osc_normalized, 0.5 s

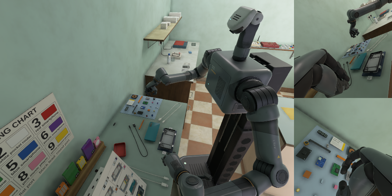R 451 -344 946, -13 6 -99, 85 -51 -15, 5, tips 17 31 107, 25 62 109, 6 44 75, -13 40 67. L 408 283 981, 8 -43 -90, -34 84 -43, 0, tips 16 -41 123, 24 -52 125, 6 -50 124, -13 -52 121. Base. Camera 530 687 1687, -3 -80 -60, -100 6 -3

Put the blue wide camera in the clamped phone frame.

[0.026, 0.616, -0.229, -0.075, -0.149, -0.045, 0.89, 0.000, 0.000, 0.000, 0.000, 0.000, 0.000, 0.000, 0.000, 0.000, 0.000, 0.000, 0.000, 0.000, 0.000, 0.000, 0.000, 0.000, 0.000, 1.00, 0.000, 0.000, 0.000, 0.000, 0.000, 0.000, 0.000, 0.000, 0.000, 0.000, 0.000, 0.000, 0.000, 0.000, 0.000]
